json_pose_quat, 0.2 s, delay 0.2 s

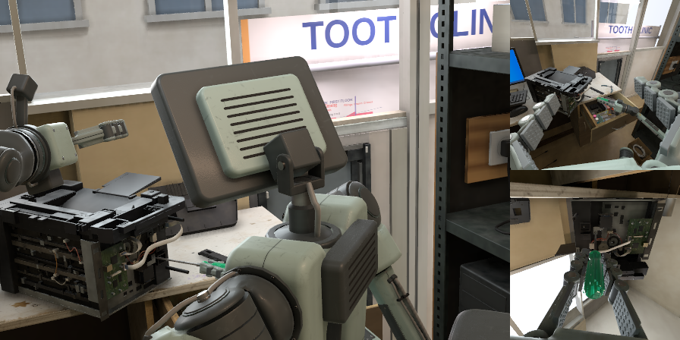R 437 -381 825, 99 -7 10, 4 98 21, 20. L 368 68 1216, 28 -95 -13, -92 -30 26, 116. Camera -230 761 1399, 42 -87 -26, -91 -42 -6
{"right": {"position": [0.437, -0.381, 0.825], "rotation": [0.739, 0.094, 0.665, 0.055], "gripper": 0.020}, "left": {"position": [0.368, 0.068, 1.216], "rotation": [0.461, 0.655, -0.369, 0.470], "gripper": 0.116}}

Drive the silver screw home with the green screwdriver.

{"right": {"position": [0.437, -0.384, 0.825], "rotation": [0.696, -0.226, 0.641, -0.232], "gripper": 0.000}}
